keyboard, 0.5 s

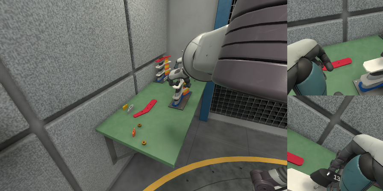R 258 368 972, -13 99 10, -78 -17 60, 20, tips 21 34 153, 35 73 156, 9 75 154. L 192 354 726, 24 90 38, 86 -1 -51, 35, tips 23 -20 139, 23 -96 141, 9 -54 93. Base. Camera 1422, -4 49 87, 100 8 0

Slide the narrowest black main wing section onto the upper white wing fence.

R> f35 x15
